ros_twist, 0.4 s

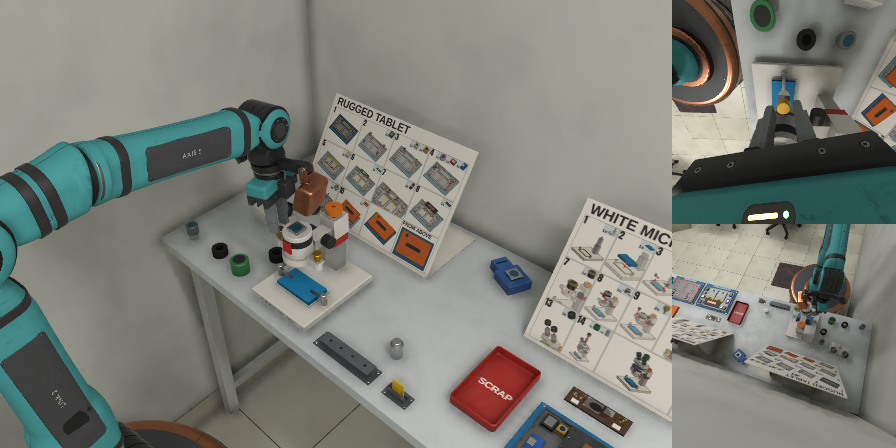R 541 93 171, 1 -7 -100, 93 37 -2, 25. Base. Camera 28 -745 934, 49 61 -62, 77 -64 -3

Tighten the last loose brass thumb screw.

twist: {linear: {x: -0.001, y: 0.000, z: 0.001}, angular: {x: -0.03, y: 0.14, z: 1.85}}
gripper: {position: 0.025}
cmd_vel: {linear: {x: 0.000, y: 0.000}, angular: {z: 0.000}}
